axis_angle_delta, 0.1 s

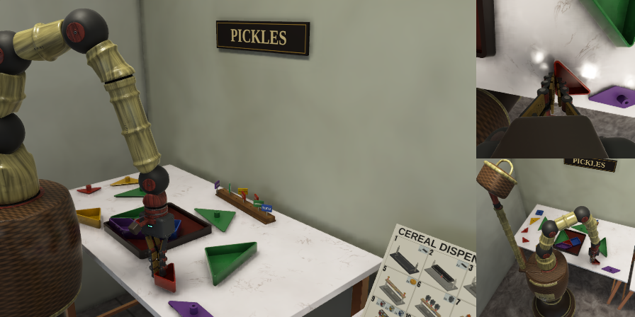R 214 -399 42, 0 0 -100, -1 -100 0, 3. Base. Camera -626 -1242 757, 79 53 -31, 56 -83 -1

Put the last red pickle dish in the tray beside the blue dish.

position: 3.1 1.3 3.0; rotation: -0.03 -0.08 -1.00 7.5; gripper: 0.0
base: 0.0 0.0 0.0
